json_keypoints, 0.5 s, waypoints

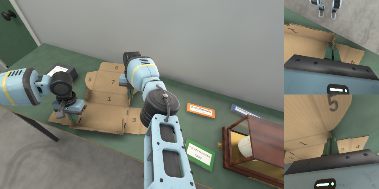R 563 -169 902, -30 3 -95, -8 -100 0, 2. L 403 76 908, -26 2 -97, 9 100 0, 2. Base. Camera 138 -201 1500, 59 -4 -80, 2 -100 6
{"right": {"points": [599.0, -172.5, 1016.4, 563.6, -158.3, 902.0, 561.7, -180.5, 902.0]}, "left": {"points": [434.2, 73.6, 1023.6, 403.9, 87.3, 907.7, 401.9, 65.2, 907.8]}, "base": [0.0, 0.0, 0.000]}

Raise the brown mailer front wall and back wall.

{"right": {"points": [560.6, -170.0, 1030.9, 553.0, -158.9, 911.2, 551.3, -179.1, 911.1]}, "left": {"points": [397.9, 77.2, 1026.1, 394.7, 100.6, 906.4, 390.9, 56.5, 906.1]}, "base": [0.0, -0.1, 0.000]}
